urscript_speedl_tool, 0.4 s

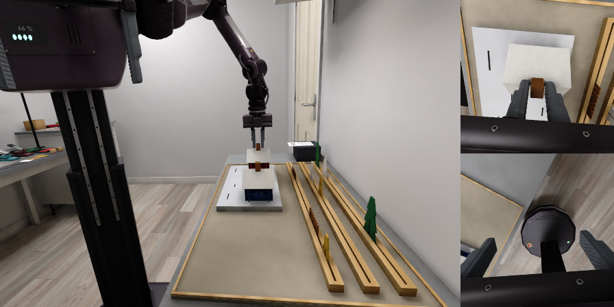R -166 -28 253, 0 100 0, -89 0 -45, 110. L 98 214 860, 0 100 0, 99 0 -13, 21. Base. Camera 349, -2 27 96, 100 7 0

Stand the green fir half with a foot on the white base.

speedl(in_tool([-0.001, 0.001, 0.000, 0.00, 0.00, 0.00]), a=5) # right
rq_move(0) # right
speedl(in_tool([0.005, 0.034, -0.072, 0.00, 0.00, 0.00]), a=5) # left
rq_move(206) # left
set_base([0.000, 0.000, 0.000])
